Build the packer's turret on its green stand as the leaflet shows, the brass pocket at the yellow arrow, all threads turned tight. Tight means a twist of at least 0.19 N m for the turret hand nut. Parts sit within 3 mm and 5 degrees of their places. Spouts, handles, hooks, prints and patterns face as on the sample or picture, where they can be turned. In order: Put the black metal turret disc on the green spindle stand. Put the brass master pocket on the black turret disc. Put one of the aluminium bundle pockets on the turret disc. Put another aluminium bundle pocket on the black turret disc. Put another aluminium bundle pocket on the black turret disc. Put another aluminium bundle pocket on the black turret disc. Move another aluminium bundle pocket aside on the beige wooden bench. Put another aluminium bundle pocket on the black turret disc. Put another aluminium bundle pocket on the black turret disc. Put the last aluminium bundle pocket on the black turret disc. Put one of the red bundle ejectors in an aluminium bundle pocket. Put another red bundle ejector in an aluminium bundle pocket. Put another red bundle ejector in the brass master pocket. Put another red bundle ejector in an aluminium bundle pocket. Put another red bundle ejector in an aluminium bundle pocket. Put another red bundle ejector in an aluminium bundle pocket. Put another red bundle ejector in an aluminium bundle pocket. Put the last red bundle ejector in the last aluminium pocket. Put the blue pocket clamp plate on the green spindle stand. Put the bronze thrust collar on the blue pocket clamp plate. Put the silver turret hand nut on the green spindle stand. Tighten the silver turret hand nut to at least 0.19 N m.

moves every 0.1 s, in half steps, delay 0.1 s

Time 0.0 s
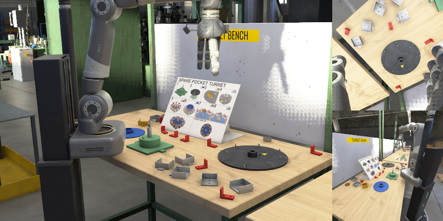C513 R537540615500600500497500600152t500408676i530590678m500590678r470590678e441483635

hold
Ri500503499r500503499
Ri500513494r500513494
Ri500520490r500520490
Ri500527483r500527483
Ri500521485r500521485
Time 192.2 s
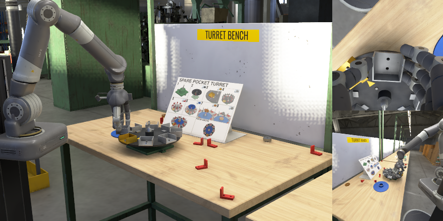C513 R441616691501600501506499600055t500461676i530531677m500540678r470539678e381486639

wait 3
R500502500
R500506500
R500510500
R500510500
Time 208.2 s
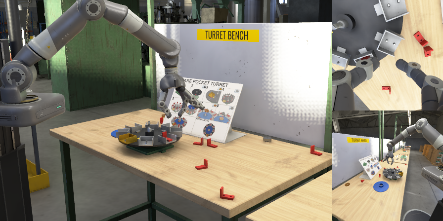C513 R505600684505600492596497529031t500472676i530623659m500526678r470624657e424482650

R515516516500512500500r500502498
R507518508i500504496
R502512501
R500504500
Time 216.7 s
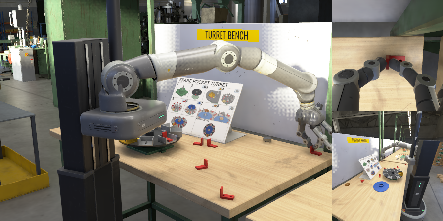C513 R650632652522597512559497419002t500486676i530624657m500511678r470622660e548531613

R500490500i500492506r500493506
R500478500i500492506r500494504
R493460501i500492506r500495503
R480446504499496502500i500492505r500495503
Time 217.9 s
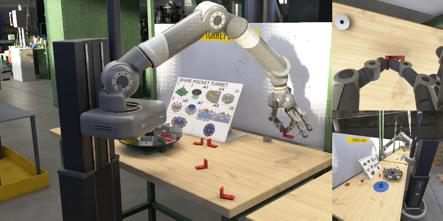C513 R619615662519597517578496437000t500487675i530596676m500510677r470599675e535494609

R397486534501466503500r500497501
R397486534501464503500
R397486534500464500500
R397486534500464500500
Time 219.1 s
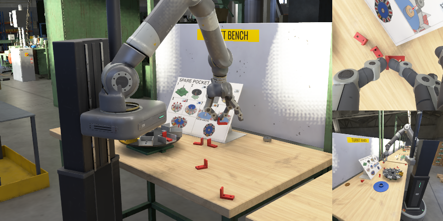C513 R551605685500597526599496514000t500487675i530595676m500510677r470595676e514470606

R398486535499466502500e482488509
R398486535501468503500e480490513
R398486537502468501500e480490515
R396486536500470500500
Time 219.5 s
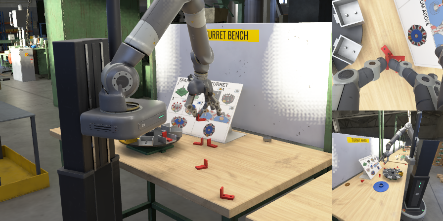C513 R528602693494597525592496540000t500487675i530595676m500510677r470595676e509467608

R398486535499472502500
R405490532501476503500
R417498529502480501500
R433512523500484500500
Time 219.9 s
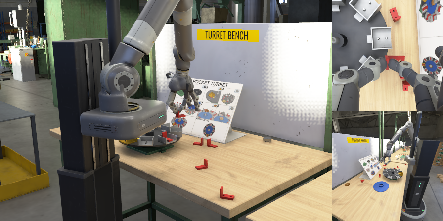C513 R506600700488597523581496558000t500487675i530595676m500510677r470595676e504465612

R450522516499488502500
R473526509
R492522503
R498512499
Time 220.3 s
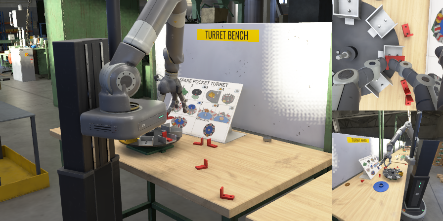C513 R495603704486597522576496565000t500487675i530595676m500510677r470595676e503467619

hold
hold
R502508501504502495500
R503518504506506492500
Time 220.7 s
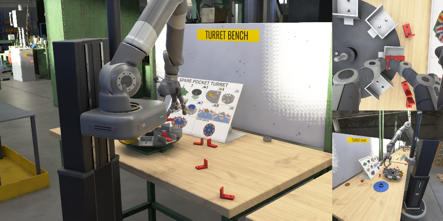C513 R495605704486596522576496565000t500487675i530595676m500510677r470595676e504468620

R499528502505504494500
R499534502
R500528500
R500516500
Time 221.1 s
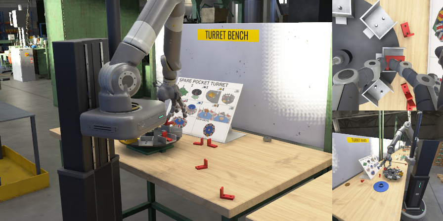C513 R495611705490596526577491563000t500487675i530595676m500510677r470595676e502469624

R501508498
hold
hold
hold
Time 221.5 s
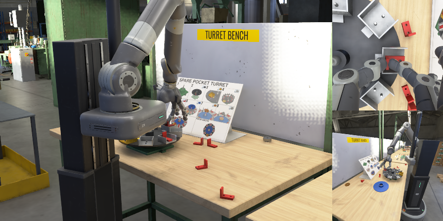C513 R495613705490596526577491563000t500487675i530595676m500510677r470595676e503470625

hold
hold
R500502500500502500500
R498504499
R498508499
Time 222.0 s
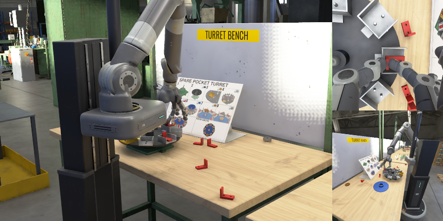C513 R495614705490596526577491563000t500487675i530595676m500510677r470595676e503470625

R500510500
R502510501
R500508500
hold
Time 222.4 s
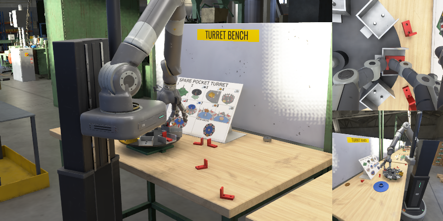C513 R495616705490596526578491562000t500487675i530595676m500510677r470595676e503471627

hold
Rt500512495m500480490
Rt500504498m500492497
R500500500t500499500m500501500
R500498500t500498500m500502500
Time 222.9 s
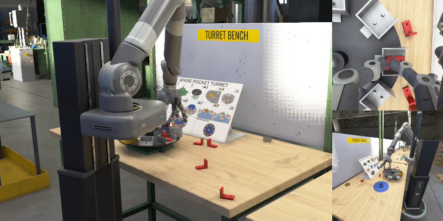C513 R495616705490596526578491562000t500487675i530595676m500511677r470595676e503471627

R498498499t500497500m500502500
R498496499t500496500m500503500
R500486500t500488501i500513493m500512500r500513493
R501476498i500520489m500512500r500517491
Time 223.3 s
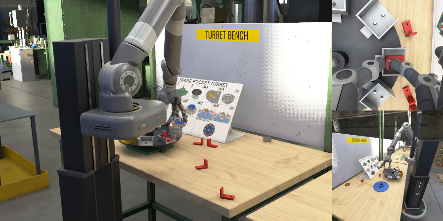C513 R495615705490596526578491562007t500484675i530595676m500514678r470595676e503470627

R502460496t500491500i500518490r500517490
R505448494t500495500i500514490r500515489
R524450474500502500500i500511491r500513490
R543460452
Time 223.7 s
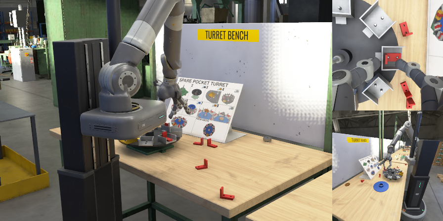C513 R496607704491596526578491562029t500473675i530616664m500525678r470614665e501466621

R555470436500504500500i500505496r500506496
R560480431499506502500i500503498
R555484436499506502500e511492436
R551488445500504500500
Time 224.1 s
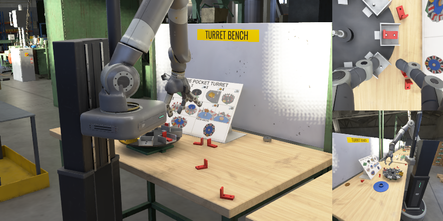C513 R507600692492596526580490560030t500472676i530625657m500526678r470625657e501462606

R540504455500504500500
R526518468r500502498
R515522483
R505520494
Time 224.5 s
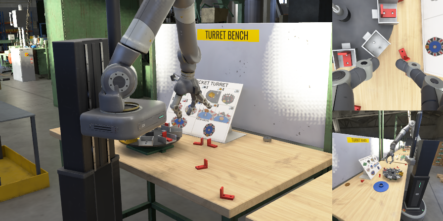C513 R516600682492596527581490558030t500472676i530625657m500526678r470623659e503462598

R501512498
hold
Rr500503497
hold
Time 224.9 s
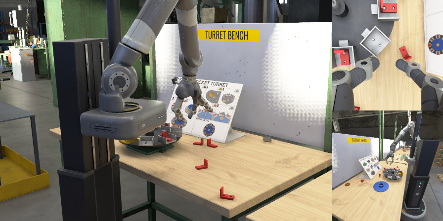C513 R516603681492596527581491558030t500472676i530625657m500526678r470623659e505463599

hold
B495500498
B486500496
B476500493
B467500491
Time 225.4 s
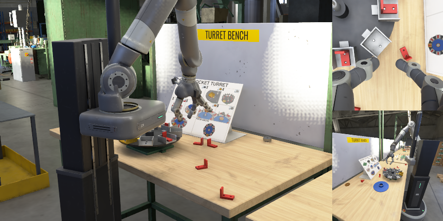C513 R515603681492596527582491557030t500472676i530625657m500526678r470622659e502463600

B458500489
B451501486
B445501484
B439501485
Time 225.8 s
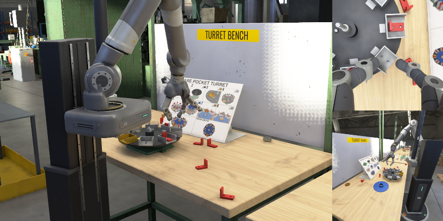C513 R502603688493596527583491554030t500472676i530625657m500526678r470622659e487463606

B435501484
B433501482
B432501482
B433501482
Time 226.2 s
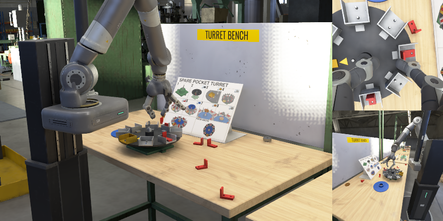C513 R483603699495596527586491550030t500472676i530625657m500526678r470622659e464463618

B435501482
B438501484
B443501485
B449501486
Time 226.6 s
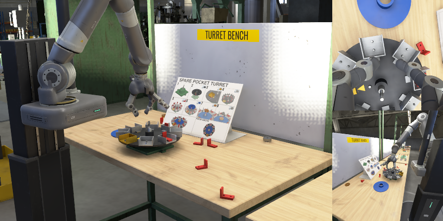C513 R463603711496596528589490545030t500472676i530625657m500526678r470622659e440463631

B456501489
B464500492
B474500494
B484500495
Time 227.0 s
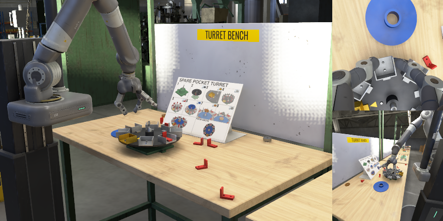C513 R450603720497596528590490542030t500472676i530625657m500526678r470622659e424463641

B493500497
B498500505
B500500518
B501500532
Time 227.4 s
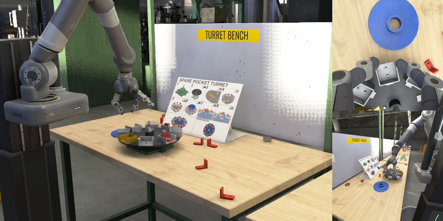C513 R447603722497596528590490542030t500472676i530625657m500526678r470622659e420463644

R498500504 B500500545
B500500555
R497500501 B500500564
B500500570
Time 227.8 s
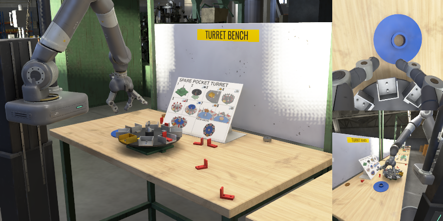C513 R437603733494596527584491553030t500472676i530625657m500526678r470622659e421463652

B500500573
B500500574
B500500572
B500500568
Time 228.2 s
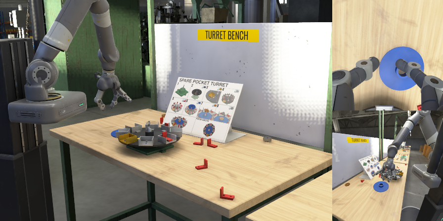C513 R417603748488596525571491570030t500472676i530625657m500526678r470622659e419463666

B500500561
B500500552
B500500540
B500500527
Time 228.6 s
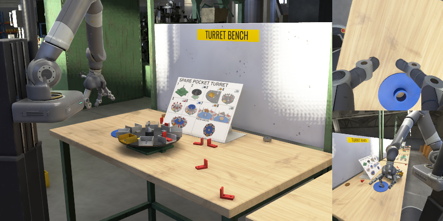C513 R398603758483596522556491582030t500472676i530625657m500526678r470622659e415463677

B500500514
R503500499
hold
hold
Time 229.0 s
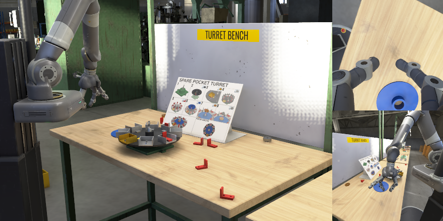C513 R392603760482596521552491585030t500472676i530625657m500526678r470622659e414463680

hold
R505484503
R517470506
R546474515499500497500
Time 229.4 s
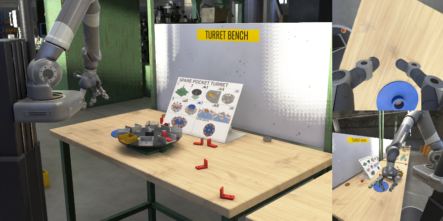C513 R393602760482596521552491585030t500472676i530625657m500526678r470622659e414462679

R576490528495502496500
R592506535494504495500
R600518537494504495500
R601522535493504492500
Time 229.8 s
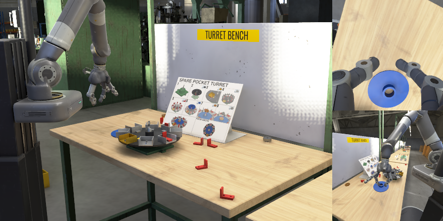C513 R408599765485597519553491584030t500472676i530625657m500526678r470622659e418465679

R601524535494504490500
R597524538494504490500
R597522538492506489500
R599522539492506489500
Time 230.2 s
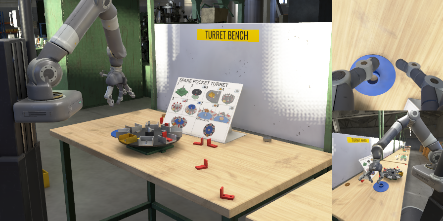C513 R430604773491599514555493583030t500472676i530625657m500526678r470622659e426474688

R599522539492504489500
R600524537494504490500
R600522537494504490500
R601522535492504489500
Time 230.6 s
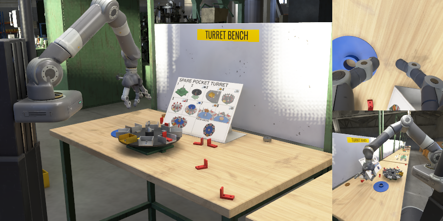C513 R452610781497600508557495582030t500472676i530625657m500526678r470622659e432485697

R600522537494506490500
R599526539494504490500
R596528535494504490500
R580536532
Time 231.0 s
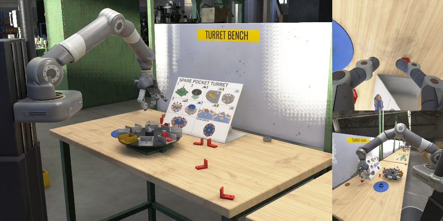C513 R474615789503600501560497580030t500472676i530625657m500526678r470622659e436500708

R564542524498502495500
R538540514
R516532508500500496500
R503516504
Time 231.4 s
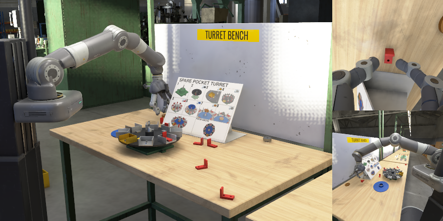C513 R488623794506600498561498579030t500472676i530625657m500526678r470622659e438518716

R499504502
hold
hold
hold
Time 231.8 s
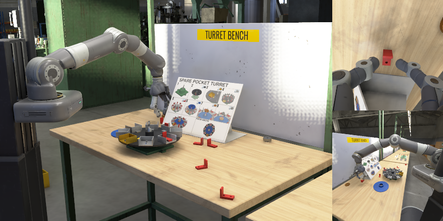C513 R489626795507600498561497579030t500472676i530625657m500526678r470622659e438519716

hold
hold
R497500501
hold
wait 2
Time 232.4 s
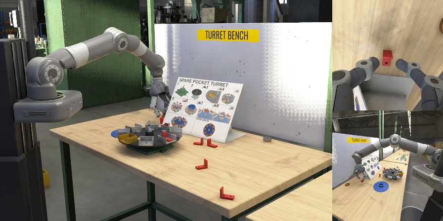C513 R488626795508600498561497579030t500472676i530625657m500526678r470622659e438519717

R500514500500502500500
R500528500
R500530500500502500500
R502520501
